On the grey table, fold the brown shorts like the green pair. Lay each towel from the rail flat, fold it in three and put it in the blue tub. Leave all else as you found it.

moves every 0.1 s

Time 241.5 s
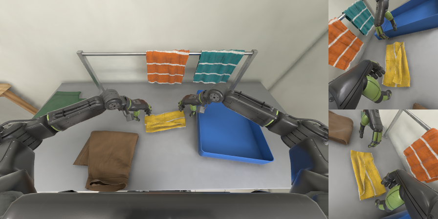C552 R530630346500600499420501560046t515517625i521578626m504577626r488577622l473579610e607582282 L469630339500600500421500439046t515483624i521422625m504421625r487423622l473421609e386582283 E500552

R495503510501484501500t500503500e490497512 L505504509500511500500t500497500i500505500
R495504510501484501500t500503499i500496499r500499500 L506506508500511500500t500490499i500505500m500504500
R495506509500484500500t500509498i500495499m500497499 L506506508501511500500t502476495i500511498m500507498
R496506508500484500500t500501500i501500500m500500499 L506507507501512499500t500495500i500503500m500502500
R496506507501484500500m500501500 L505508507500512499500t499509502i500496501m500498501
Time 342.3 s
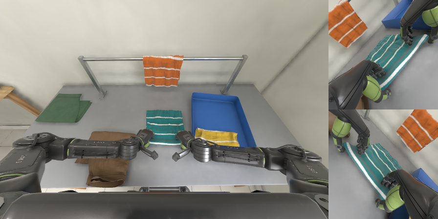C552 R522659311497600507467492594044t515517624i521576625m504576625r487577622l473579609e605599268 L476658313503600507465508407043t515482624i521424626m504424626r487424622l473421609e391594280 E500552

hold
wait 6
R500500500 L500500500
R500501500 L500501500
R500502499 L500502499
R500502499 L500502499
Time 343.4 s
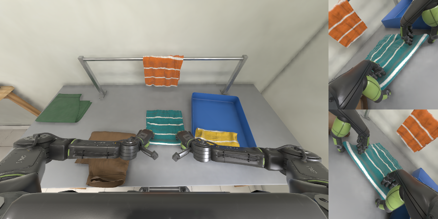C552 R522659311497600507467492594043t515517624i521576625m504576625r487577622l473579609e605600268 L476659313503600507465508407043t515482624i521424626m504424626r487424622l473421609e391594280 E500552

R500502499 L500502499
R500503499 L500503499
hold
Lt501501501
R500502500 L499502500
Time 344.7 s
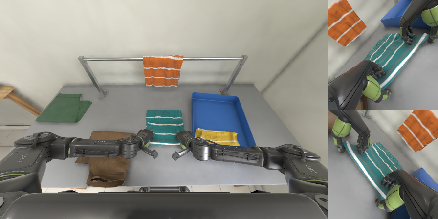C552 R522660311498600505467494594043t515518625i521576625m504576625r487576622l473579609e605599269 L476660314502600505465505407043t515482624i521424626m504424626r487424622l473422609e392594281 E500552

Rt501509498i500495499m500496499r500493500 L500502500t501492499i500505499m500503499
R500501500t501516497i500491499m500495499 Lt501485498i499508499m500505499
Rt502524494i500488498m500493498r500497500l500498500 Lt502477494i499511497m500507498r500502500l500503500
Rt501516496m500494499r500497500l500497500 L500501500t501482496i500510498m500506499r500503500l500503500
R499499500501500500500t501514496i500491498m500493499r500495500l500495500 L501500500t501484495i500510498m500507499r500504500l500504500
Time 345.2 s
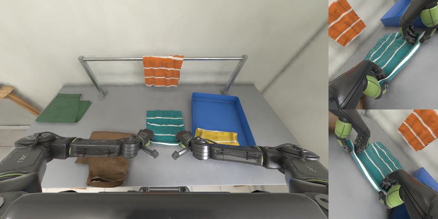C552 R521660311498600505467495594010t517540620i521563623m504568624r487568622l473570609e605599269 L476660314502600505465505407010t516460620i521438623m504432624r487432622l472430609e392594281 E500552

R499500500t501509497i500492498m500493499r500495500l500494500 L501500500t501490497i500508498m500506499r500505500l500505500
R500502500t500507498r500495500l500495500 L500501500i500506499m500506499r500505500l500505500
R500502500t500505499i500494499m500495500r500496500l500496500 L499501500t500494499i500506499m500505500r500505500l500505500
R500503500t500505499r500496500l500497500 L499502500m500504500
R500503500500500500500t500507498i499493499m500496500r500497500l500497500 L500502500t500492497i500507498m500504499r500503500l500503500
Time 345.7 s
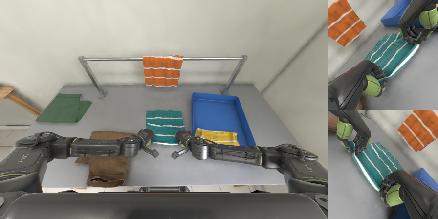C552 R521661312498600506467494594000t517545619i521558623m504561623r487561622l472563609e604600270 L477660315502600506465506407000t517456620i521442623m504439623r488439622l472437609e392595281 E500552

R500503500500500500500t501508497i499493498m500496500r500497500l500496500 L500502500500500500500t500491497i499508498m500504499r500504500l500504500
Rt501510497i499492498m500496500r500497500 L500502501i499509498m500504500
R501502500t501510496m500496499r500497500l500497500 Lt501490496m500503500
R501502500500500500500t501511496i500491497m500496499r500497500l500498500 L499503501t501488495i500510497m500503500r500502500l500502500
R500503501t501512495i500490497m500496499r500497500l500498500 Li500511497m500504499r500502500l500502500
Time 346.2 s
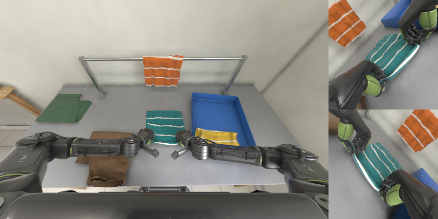C552 R521660313497600507467493594000t516545620i520557624m504557623r487557622l472559609e604600270 L477660315503600506464507407000t517456620i521443624m504443624r487443622l472441609e393595281 E500552

Rl500498500 L499502501t501487495r500502500
R500502500m500496499 L500502501500500500500r500502500l500502500
Ri500489496r500499500 Lt501485494i499512496m500503499r500502500
Rt501513494l500499500 Lm500504499r500502500l500502500
R500502500r500499500
Rt501514494m501497499l500499500 Lt501484493i500513495r500501500
Lr500501500l500501500
hold
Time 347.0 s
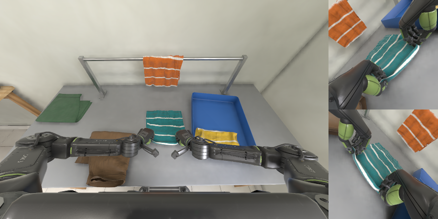C552 R521660313498600507467493594000t517545620i521557624m504556624r487554622l472556609e604600270 L477660316503600507464507407000t517456621i522443625m504445624r487447622l472445609e392595281 E500552

Ri499488496m500496499r500499500l500499500 Lt501484493m500504499
R501500500 L500501499500500501500i498513495r500501500
R501497500499500499500 L500497499l500501500
R500492501499500498500t501515494 L500492500499500502500t501483493i498514495
R499485502499499498500i499487495m500496498r500499500l500499500 L499486502499499502500r500501500
R500481504 L500482504498499502500i499515494m501504498l501501500
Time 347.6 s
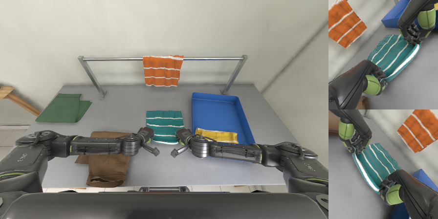C552 R521657313500600505467495594000t517545621i521557625m504555624r487553622l472555609e604599271 L477657316501600506465506407000t516455622i520442626m504446624r487448622l472446609e393594282 E500552

R501480506498500499500t501515493m500495498r500498500 L500480506497500502500t502483492i500516494r500501500
R500480509496500499500i499486495l501499500 L500480508496500501500
R499480512495500500500 L500480512496500500500l500501500
R499481513496500500500t501516493 L500481514496500500500m500505498e500484512
R500483514496500500500l500499500 L500483515496500500500
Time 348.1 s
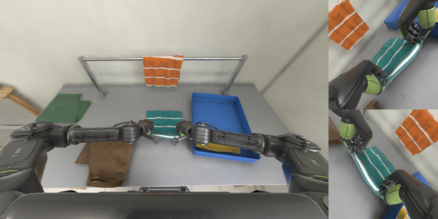C552 R521647319500600499467501594000t517545621i521557625m504554624r487551622l473553609e604594277 L477647321499600499465498406000t516455622i523443626m504446624r487449622l473448609e393587287 E500552

R500485516496500500500i500485494m501495498 L500485515496500500500
R500487517496500500500e496487514 L499487516496500500500r500501500
R500488518495500500500 L499488518495500500500
R500489519495500500500r500499500 L500489520495500500500
R499490521495500500500 L500490520495500500500
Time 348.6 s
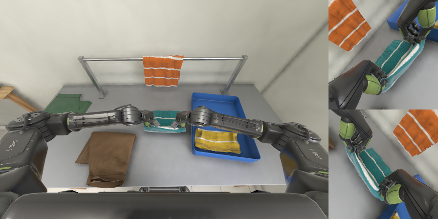C552 R521640328500599490467510594000t518546622i523557625m504553624r487551622l472553609e602588284 L477640331499599490465490407000t516455622i523443626m504446624r487450622l472448609e395580292 E500552

R499491521495500500500 L499491521496500500500
R499494521495500500500 L499494521496500499500
R500497521496500500500 L499497520495500499500
R500499521496500500500 L499499520495500500500
R500502521495500500500t500516492 L499502521495500500500e512494511
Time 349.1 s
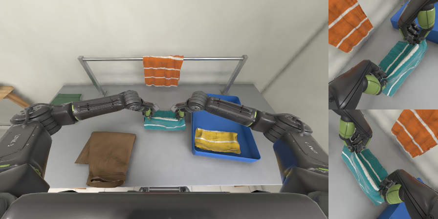C552 R521638340500598480467519592000t518546622i523557625m504553624r487550622l472553609e597585290 L477638342499598480465481408000t516455622i523443626m504446624r488450622l472448609e399577297 E500552

R499504522494500500500 L499504521495500500500
R500506521495500500500 L499505521495500500500
R500506520495500500500 L499507520494500500500
R499507519495500500500 L499507518495499500500
R499509518495500500500 L499509517496499500500
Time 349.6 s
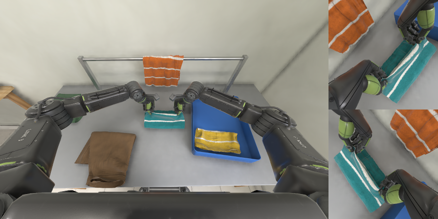C552 R521641352500595469466529589000t518546622i523557625m504553624r487550622l472553609e588584296 L476641353499595469465471411000t516455622i523443626m504446624r488450622l472448609e406577301 E500552

R500511516496501500500 L499511516496500500500
R500512514497501500500 L499512514496500500500
R500513513497500500500 L499513512496500500500
R500511510497500500500 L499512509
R500508506498500500500 L500509506498500501500
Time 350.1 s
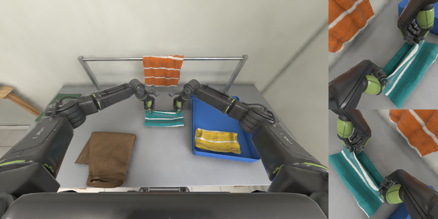C552 R521648359499592461467536587000t518546622i523557625m504553624r487550622l472553609e580586299 L476649361500592462465464413000t516455622i523443626m504446624r488450622l472448609e415580304 E500552

R500505503 L500505504
L500501501500500500500
hold
hold
R500501500500500499500 L499500500
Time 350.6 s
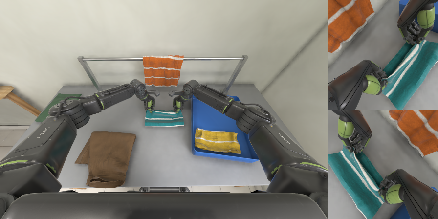C552 R521650360499592461467537587000t518546622i523557625m504553624r487550622l472553609e578586300 L476650362499592461465463414000t516455622i523443626m504446624r488450622l472448609e417580305 E500552

R500503502499500499500 L499502501499500500500
R500504504499500500500 L500505502
R500505504499500500500 L500506503499500500500
R500507505498500500500 L499507504498500500500
R500507506498500500500 L499507505
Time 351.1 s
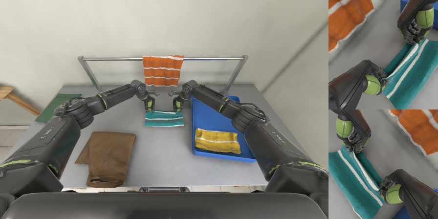C552 R521653363500591458467539586000t518546622i523557625m504553624r487550622l472553609e573587301 L476653364499591458465461415000t516455622i523443626m504446624r488450622l472448609e421582305 E500552

R500506506498500500500 L500507505498500500500
R500506505498500500500 L500506504497500500500
R500504503498500500500 L500504503
R500502501 L499502501499500501500
R501500500 L500500500
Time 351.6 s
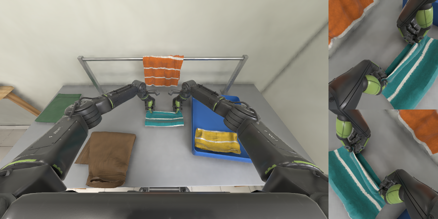C552 R521657365500589455467543584000t518546621i523557625m504553624r487550622l472553609e567587303 L476657366499589455465457417000t516455622i523443626m504446624r488450622l472448609e427583306 E500552

R500499499500500500500 L500499499500500500500
R500499499
hold
hold
R500498500t499509496i497490496m500499499r500503500l500503500 L500499500t501490496i498510496m500502499r500497500l500497500
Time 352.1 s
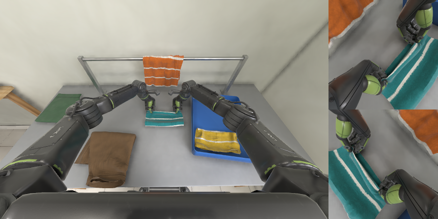C552 R521657366500589455467543584000t518546622i523557625m504553624r487550622l472553609e567587303 L476657367499589455465457417000t516455622i523443626m504446624r488450622l473448609e427583306 E500552

R500498501t498496501i498498499m500505501r500508500l499508500 L500498501t499503500i498502498m500496500r500492500l500492500
R500498502t497483503i499508500m500512502r500512500l499513500 L500498502t499516503i499492500m500489501r500487500l500489500
R500498502t497485503i500505500m500509502r500508499l500506500 L501498502501500500500t499514503i499495500m500492501r500492500l500494500
R499498501501500500500t498482502i500511500m500512501r500511500l500508500 L501498502t500518502i500488500m500489501r500491500l500492500
R499498501t500493501i500504500m500504500r500506500l501505500 L500498502t500507500i500495500m500496500r500494500l500493500
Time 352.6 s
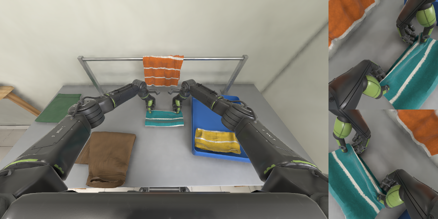C552 R521656368500589455467542584023t515528624i521566625m504566626r487565622l472565609e565586303 L476657368499589455465458416023t515473625i521434625m504434625r487436622l472435609e429583307 E500552

R500499501t500493500i500506500m500506500r500508500l501509500 L500498501t500506500i500494500m500494500r500492500l500491500
R500498502 L501498501501500500500l500494500
R499498501501500500500t500498500 L501498501
R499498501 L501498501
hold
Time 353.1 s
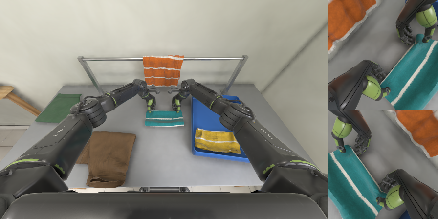C552 R521656369500590456467542585031t515524625i521570625m504570626r487571621l473573609e563586304 L476657370499590456465458416031t515476625i521430625m504430625r487430622l472428609e431582307 E500552

L500498499
hold
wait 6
R501497501502500500500t500498500i500502500m500502500r500502500l500502500 L500498501502500500500t500503500i500498500m500498500r500498500l500498500
R501496504504500500500t500496500i500504500m500504500r500504500l500504500 L500496505504500500500t500505500i500496500m500496500r500495500l500495500
R500495506506500500500 L500494507506500500500t500504500r500496500l500496500
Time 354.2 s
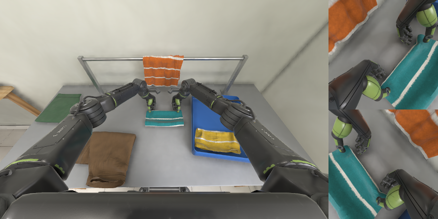C552 R521656370500591458467539586035t515522625i521572626m504572626r487572621l473574609e564586304 L476656371499591458465461415035t515478625i521428625m504428625r487428622l472426609e431582307 E500552

R500493507507500500500t500496500i500503500m500503500r500503500l500503500 L500492508508500500500t500503500i500497500m500497500r500497500l500497500
R500490506509500500500e511496500 L500490506509500500500t500502500i500498500m500498500
R501487504510500500500 L499487503510500500500r500499500l500499500e484494499
R502485501510500500500 L499486501510500500500e482492498
R501485500509500500500 L499485500509500500500
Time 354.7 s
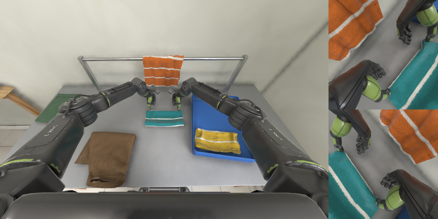C552 R521651374500597474467524591041t514519625i521575626m504575626r487575621l473577609e572584303 L476651376499597475465476409041t515481625i521425625m504425625r487425622l472423609e423579307 E500552

R501488499507500500500 L499488498507500500500
R501490498505500501500 L499490498505500500500
R500494498503500501500
L500497499
R500499499
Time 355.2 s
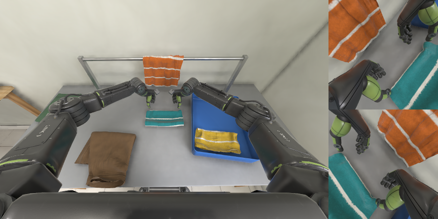C552 R521647375500598483467516593041t514518625i521575626m504575626r487575621l473577609e577584301 L476647376499598482465483408042t515481625i521425625m504425625r487425622l472423609e418578306 E500552

hold
Rt501497500i500503500m500503500r500503500l500503500 L500499498501501500500t500503500i500497500m500497500r500497500l500497500
R501498497501497500500 L499498497501503499500
R503497495501494500500 L497497495501506499500i500498500m500498500
R504496493502491501500 L496496492502509499500
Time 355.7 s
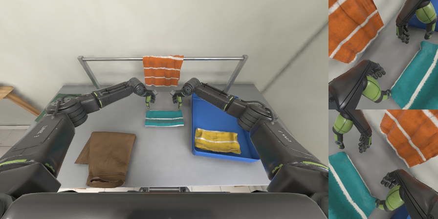C552 R522646374501599484461515591047t515516625i521578626m504578626r487578621l473580609e578584301 L475646375499599484459485410047t515484625i521422625m504422625r487422622l472420610e416578305 E500552

R505495491503488502500 L496496490503512499500
R506496490503485502500 L495496490503515499500
R507497489503484502500 L495496489503516498500
R506497489504484502500 L495497488504516498500
R505497489504483502500 L496498488504517498500
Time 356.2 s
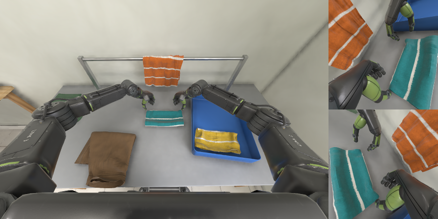C552 R525645369501600491436508576047t515516625i521578626m504578626r487578621l473580609e586585297 L472645370498600491434492425047t515484625i521422625m504422625r487422622l472420610e408579301 E500552

R504498489503483502500 L497498488503517498500
R503499489503484502500 L498498488503516498500
R502499489503484502500 L498499489503516498500
R501499489503483503500e505500497 L499500489503517498500e496502497
R501500488503483503500 L500501488502517497500
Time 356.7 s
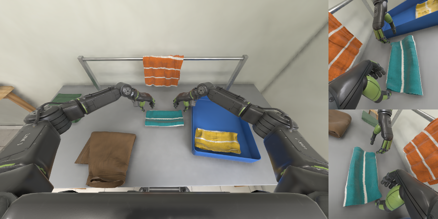C552 R526645364499600497415501552047t515516625i521578626m504578626r487578621l473580609e591585294 L471645364500600497414499449047t515484625i521422625m504422625r487422622l472420610e403580298 E500552

R501501489502483502500 L500501489501517497500
R500503489501483502500 L500503489501517498500
R500506489501483502500 L500505489502517498500
R500506489502483503500 L500507489502517498500
R500507489502483503500 L500507489501517498500
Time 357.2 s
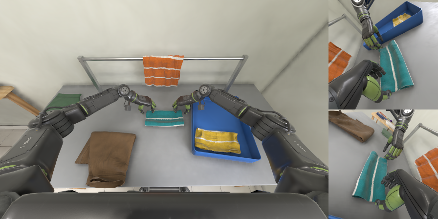C552 R526648358495600499403496522047t515516625i521578626m504578626r487578621l473580609e590588293 L471648359504600499402504480047t515484625i521422625m504422625r487422622l472420610e404584297 E500552

R500507489501484502500 L501507489501516498500
R500507491501486501500 L501507491501514498500
R500506493501490501500 L501506493501511499500
R500504494501493501500 L501504494501507499500
L501501496500504499500
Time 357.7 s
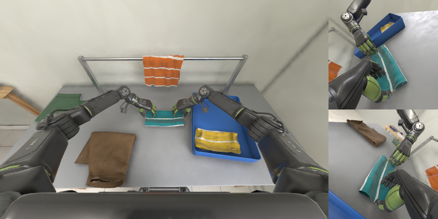C552 R526652354493600500400493501047t515516625i521578626m504578626r487578621l473580609e588591293 L472652355507600500400507500047t515484625i521422625m504422625r487422622l472420610e406587296 E500552

R500499498500499500500 L500499498
hold
hold
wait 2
R500500500 L500501500
R500502502 L500502501
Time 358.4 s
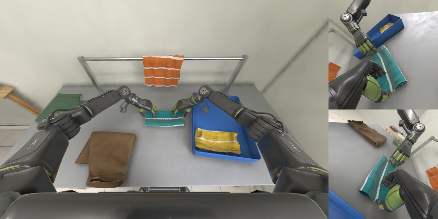C552 R526652355493600500400493501047t515516625i521578626m504578626r487578621l473580609e587591293 L472652355507600500400507501047t515484625i521422625m504422625r487422622l472420610e407588297 E500552

R500505503 L500504502
R500506502 L500506503
R500508501 L500508502
R500508500 L500509500
R500508499 L500509499
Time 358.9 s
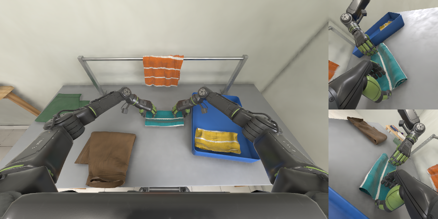C552 R526656356493600500400493501047t515516625i521578626m504578626r487578621l473580609e584592293 L472656357507600499400507501047t515484625i521422625m504422625r487422622l472420610e410590297 E500552

R500507499 L500507498
R500506499 L500505499
R500504499 L500503499
L500501499
hold
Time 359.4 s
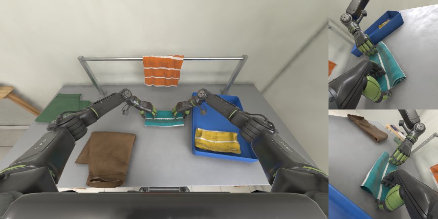C552 R526659356493600500400493501047t515516625i521578626m504578626r487578621l473580609e582594294 L472659357507600500400507501047t515485624i521422625m504422625r487422622l472420610e412591297 E500552

hold
hold
Lt500499500
R499500500
Rt499500500
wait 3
R500501499 L500502498
Rt498501500
R500502499t498501499
L500502499500500500500
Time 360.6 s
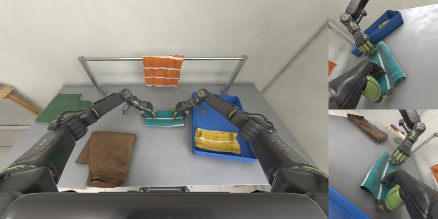C552 R526659357494600500400494501047t516515624i521578626m504578626r487578621l473580609e582594294 L472659357506600500400506501047t515484624i521422625m504422625r487422622l472420610e412591298 E500552

hold
Rt498502500
R500502499
hold
hold
hold
Rt498501501
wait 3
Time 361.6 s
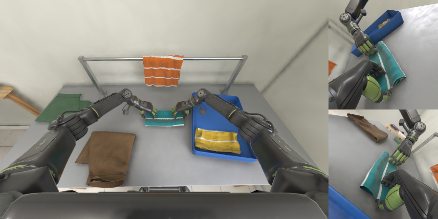C552 R526659357494600500400494501046t515516625i521578626m504578626r487578621l473580609e582594295 L472659358506600500400506501047t515484624i521422625m504422625r487422622l472420610e412591298 E500552

R500503498500500500500 L500502498500500500500t499498500
R500503498500500499500 L500502498500500502500
R500502499500500499500 L500502498500500503500
Rt498500500 L500502499
Rt498500499 L500502499
R500502498
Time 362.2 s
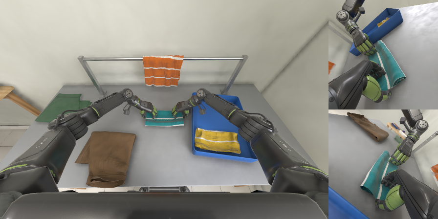C552 R526659357496600500400496501046t515516625i521578626m504578626r487578621l473580609e582593295 L472659357503600500400503501046t515484624i521422625m504422625r487422622l472420610e412590298 E500552

hold
Lt500499499
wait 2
R500502499500499500500m500500499 Lt500501500
R500502499500499499500t499501500 Lt500501501
R499502499500500499500t500503500i499498500m500499500r500494500l500494500 L500502499t500497500i500502500m500501500r500506500l500506500
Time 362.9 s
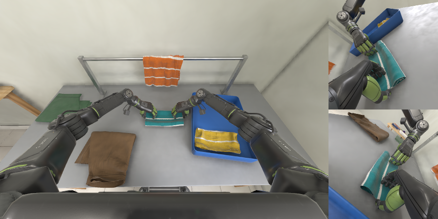C552 R526660357497600500400497501047t515516624i521578626m504578625r487578621l473580609e581593295 L472659357504600500400504501045t515483624i521423625m504423625r487422622l472420610e412591298 E500552

Rt501509499i499495499m500497500 L501503499t501489499i500506499m500503500
R498502499t501518498i499491499m500495500 L501503498500500500500t501480496i499511498m500505499
R498502499t502527494i500486498m500492499r500497500l500497500 L501502498t502473493i499515497m500507498r500503500l500503500
R499502499t502524493i500486497m500491498r500496500l500496500 L501502498t502478494i499514498m500508499r500504500l500504500
R499502498t502517494i500487497m500491498r500494500l500494500 Li500512498m500507499r500505500l500505500
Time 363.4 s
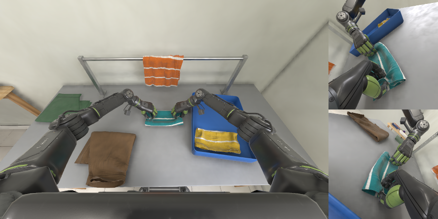C552 R524660357496600500400496501013t516540619i521567624m504570624r487571621l472573610e580593295 L473660357504600500400504501011t517458619i520433624m504430623r487429622l472427610e413591298 E500552

R500502498500500500500t501507498i500489498m500492499r500493500l500494500 L500502499t500493499i500511498m500507500r500506500l500506500
Rt500499502i500493499l500495500 L500502499500500500500t500499501i500509498r500506500l500506500
R501502499t499499502i500493499m500495500r500496500l500495500 Lm500504500r500505500l500505500
R501503499t499499502m500495500r500496500l500496500 L500503498t499501501i500507499r500504500l501504500
R501503498t500502500i500493499m500495500r500496500l500496500 Lt500498500i500508499m500504500r500503500
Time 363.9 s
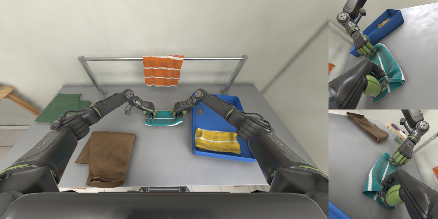C552 R523660357495600500400495501003t517544619i521561624m504564624r487563621l472564610e580594295 L475660357505600500400505501004t517456620i521438624m504436624r487438622l472436610e414591298 E500552

R501503498t500502500r500496500l500497500 L500503499r500503500l500502500
R501504499t500508497i500491497m500493498r500497500l500497500 L500503499t501489496i500511497m500506499l500502500
R500504499499500500500t500507497r500497500 L500503498500500500500r500503500l500503500
R500503498t501511495i499489496m500493498l500498500 L501503498t501486494i499512496m501506498
R500503498t501512495i499489496m500493498 L501503498t501486494i499513496m501506498r500502500l500502500
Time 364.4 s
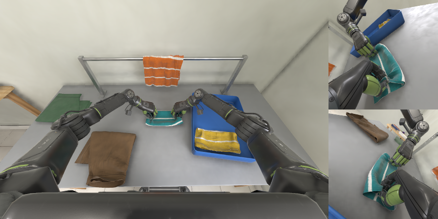C552 R522660357495600500400495501001t517545620i521560624m504561624r487557621l472560610e579594296 L475660358506600500400506501002t517456620i521440624m504439624r487442622l473440610e414591299 E500552

R499503498500501500500i499488496 L501503498t501485493r500502500l500502500
Rt501513494m500493498r500499500l500499500 L501503498i500514495m500506498
R500503498i500487496 L501502498r500502500l500502500
R499503498t502514494m501493498r500499500l500498500 L502502498500500500500t501484493
Rr500499500 Li499514495
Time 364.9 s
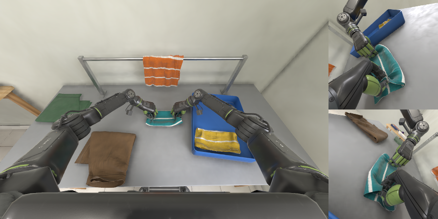C552 R521660357494600500400494501000t517545620i520559625m504559624r487556621l472558610e579594295 L476660357506600500400506501000t517456621i521440625m504441624r487444622l472442610e414591299 E500552

Ri500486495r500499500 Lm500505498
R500503498t501515494m500493498r500499500 L500503498i499515495m500506498r500501500l500501500
Rt501515493r500499500 Lt501483492
Rt501516493r500499500l500499500
Ri499485495m500493497r500499500 Lm501506498r500501500l500501500
Rr500499500 Li500515495
R500502498r500499500l501499500 L499502498
R500501498t501517492i499485494m501492497r500499500 L499500498t501482492
R501498498 L499498498i498515494m500506497r500501500l500501500
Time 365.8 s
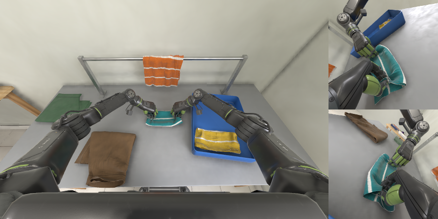C552 R521660357494600500400494501000t517544621i521559625m504558625r487554622l473555610e579594295 L477659357506600500400506501000t517456621i522441625m505442625r487446622l472444610e414591298 E500552

R501494498r500499500 L499494498i498515494m500507497
R501490498l500499500 L499491498t501481491i498516494
R501487498 L499488499r500501500
R501486498 L499487499l500501500
R500487498 L500487499499500501500
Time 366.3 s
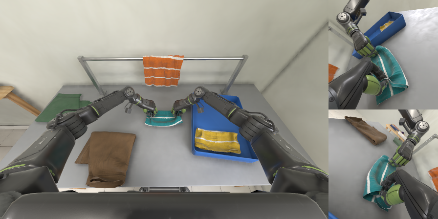C552 R522654356495600500400495501000t517544621i521559625m504558625r487553622l473555610e582592295 L476654357505600500400505501000t516456621i520441626m504443625r487447622l472446610e412590298 E500552

R500488499500499500500 L500488499m500507497
R501489499 L500489499500500500500
R500490499 L499490499
R500492499 L499492499r500501500
R501495499 L500495499
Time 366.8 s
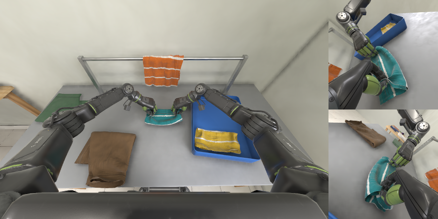C552 R522650356495600500400495501000t517544621i521559625m504558625r487553622l473554610e584591295 L476649357505600499400505501000t516456621i520441626m504443625r487448622l472446610e410587299 E500552

hold
hold
hold
R500493499 L500493499
R500487499 L500488499
R500481499 L500481499
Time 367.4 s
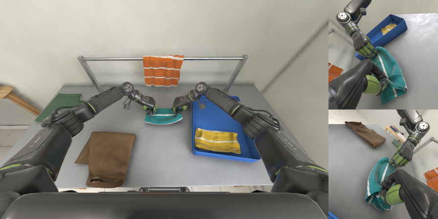C552 R522647356495600500400495501000t517544621i521559625m504558625r487553622l473554610e584590295 L476647357505600499400505501000t516456621i520441626m504443625r487448622l472446610e410586299 E500552

R500477498 L499477499
R500473499 L500473499e495486504
R500471499 L500471499
R500470499e505485505 L500469500
R500470499 L500470499
